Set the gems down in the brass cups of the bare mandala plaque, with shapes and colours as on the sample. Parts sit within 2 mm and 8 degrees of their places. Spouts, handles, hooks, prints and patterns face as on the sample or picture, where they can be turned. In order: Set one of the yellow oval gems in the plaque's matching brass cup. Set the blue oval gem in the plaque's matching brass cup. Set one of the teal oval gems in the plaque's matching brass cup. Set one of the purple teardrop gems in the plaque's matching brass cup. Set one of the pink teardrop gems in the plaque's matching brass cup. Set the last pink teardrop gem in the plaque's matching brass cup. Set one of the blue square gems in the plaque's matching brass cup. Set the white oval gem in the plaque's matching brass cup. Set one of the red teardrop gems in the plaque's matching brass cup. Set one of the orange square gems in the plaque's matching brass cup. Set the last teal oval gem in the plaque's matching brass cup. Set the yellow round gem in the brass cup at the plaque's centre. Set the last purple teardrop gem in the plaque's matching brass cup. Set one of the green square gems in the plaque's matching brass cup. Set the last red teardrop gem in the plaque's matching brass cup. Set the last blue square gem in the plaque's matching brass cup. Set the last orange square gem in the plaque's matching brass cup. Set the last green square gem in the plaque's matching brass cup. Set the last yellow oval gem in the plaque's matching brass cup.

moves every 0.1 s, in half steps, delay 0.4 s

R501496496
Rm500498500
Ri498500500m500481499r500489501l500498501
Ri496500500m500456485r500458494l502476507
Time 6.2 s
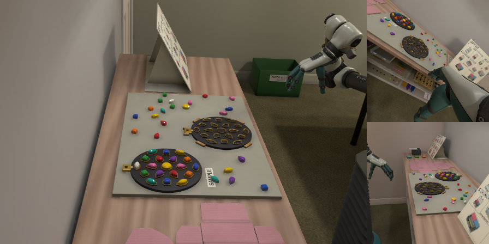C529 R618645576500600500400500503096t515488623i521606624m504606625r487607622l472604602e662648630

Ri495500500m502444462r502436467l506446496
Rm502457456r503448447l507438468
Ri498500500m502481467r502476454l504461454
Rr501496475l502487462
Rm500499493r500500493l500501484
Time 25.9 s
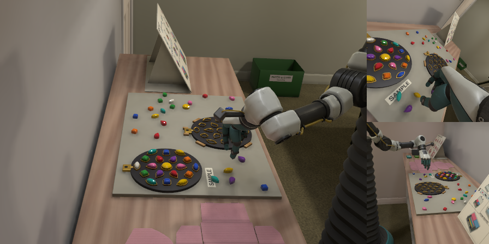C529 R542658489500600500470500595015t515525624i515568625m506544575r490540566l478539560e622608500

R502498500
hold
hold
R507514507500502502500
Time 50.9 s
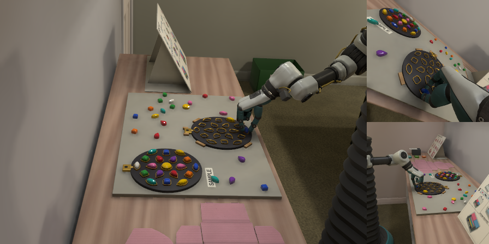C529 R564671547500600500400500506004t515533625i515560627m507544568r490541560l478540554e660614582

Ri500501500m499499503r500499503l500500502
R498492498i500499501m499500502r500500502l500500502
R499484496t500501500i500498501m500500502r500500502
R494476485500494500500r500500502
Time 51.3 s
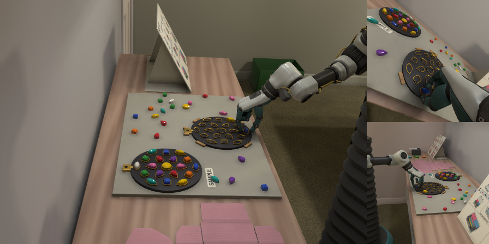C529 R564671547500600500400500506013t515527624i515566625m507544571r490540562l478540556e660614582

R484470466500486500500
R468472435500476500500t500499500i500501500l501499501
R453480401500464500500
R444490379500456500500
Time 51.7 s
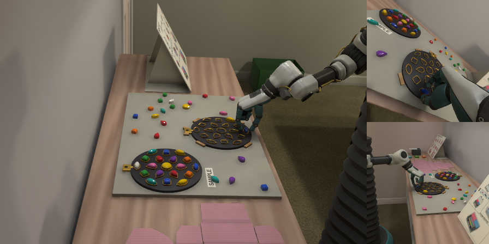C529 R564669547500600500400500505011t515528625i515566626m506543573r490540565l478540558e660614583

R440494373500454500500
R440496375500454500500
R440496375500452500500
R440496377500452500500
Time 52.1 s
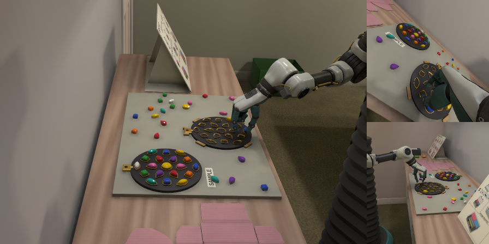C529 R557665533500600500401500486012t515528625i515566626m507543574r490540566l479539559e655619574

R442496375500452500500
R447496386500458502500
R456496403500464502500
R467496427500472502500
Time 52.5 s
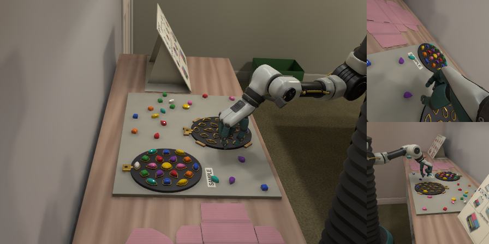C529 R545665508501600500410501456012t515528625i515566626m507543574r490540566l479539559e642625550

R478496453500482500500
R490496472498490500500
R496496487500494502500
R501496494
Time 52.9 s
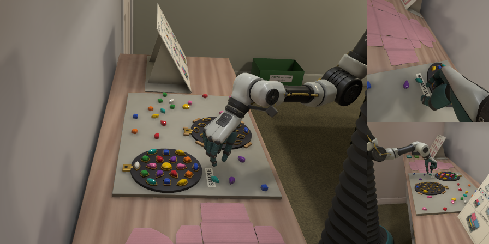C529 R535665487500600500426501433012t515528625i515566626m507543574r490540566l479539559e628621531

hold
R502496498
hold
hold
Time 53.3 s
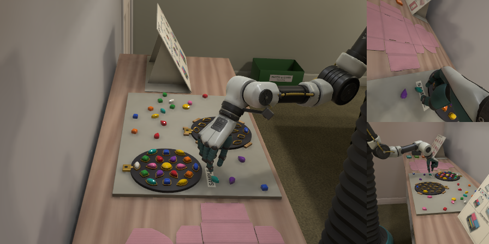C529 R532665482500600500431500428012t515528625i515566626m507543574r490540566l479539559e623618526

hold
hold
R504496503
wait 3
R503512492
R504526484
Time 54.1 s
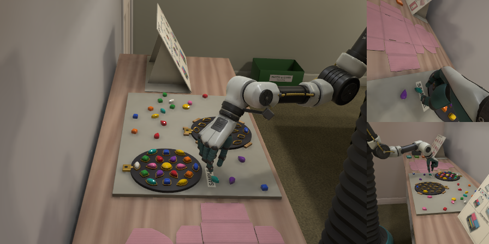C529 R532665482500600500431500428012t515528625i515566626m507543574r490540566l479539559e623618525

R504536484
R503532490
R503524496498502500500
R502512498
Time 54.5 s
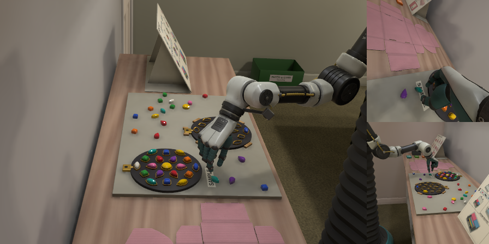C529 R532666482500600500431500428012t515528625i515566626m507543574r490540566l479539559e623618525

R502502498500500500500
hold
hold
Rt500506500i500495500
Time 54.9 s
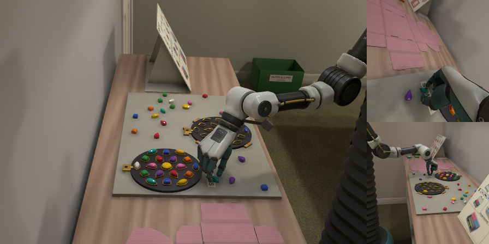C529 R532673479500600500431500428012t515528625i515566626m507543574r490540566l479539559e623617523

R504500501
Rt500506500i500494500
Rt500506500i501492500
Rt500505499i501492499
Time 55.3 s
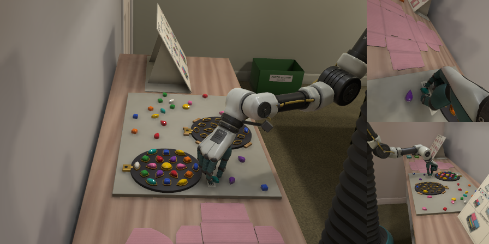C529 R532673479500600500431500428012t515527625i515566626m507543574r490540566l479539559e622617523

Rt500506500i501490499
Rt500502499i501493498
Rt501505498i502490497m500500498r500501498l500500499
R504500503m500500497r500500497l500500498
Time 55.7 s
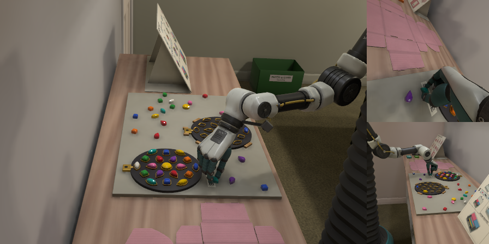C529 R532673479500600500431499428003t515535625i515563627m507543574r490540566l479539559e623617523

R504494503t501506498l500500497
R503484504i501492498m500500497r500500497
R504468515500498500500
R504456533500494500500m500500497r500501498l500501498
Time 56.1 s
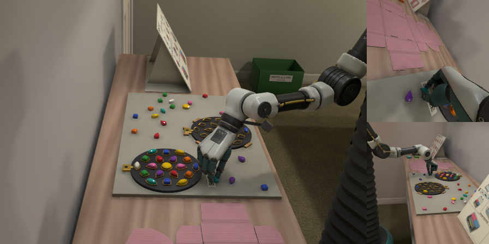C529 R532673479500600500431500428001t515535625i516560626m507543573r490540565l479539559e623617523

R503462567500488500500
R503474597500484500500
R503488615500480500500
R502492617500480500500
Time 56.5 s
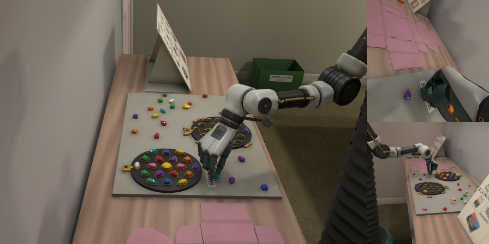C529 R533669481500600500431500427002t515535624i516560626m507543570r490540562l479539556e623618524

R502496619500480500500
R503498613500480500500
R503500599500482500500
R503504579500486498500
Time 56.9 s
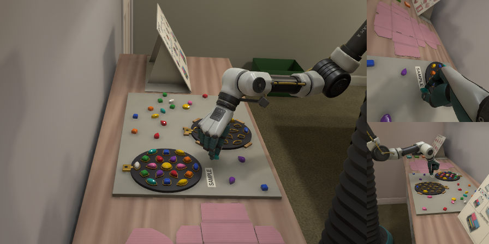C529 R533665500500600500440500420002t515535624i516560626m507543568r490541561l478540555e622619541

R503508551500490498500
R502512527
R501508508
R502504500
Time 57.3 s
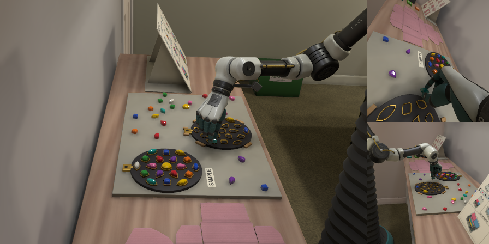C529 R533666522500600500451500413002t515535624i516560626m507543568r490541561l478540555e620614563

R502500498
hold
hold
hold
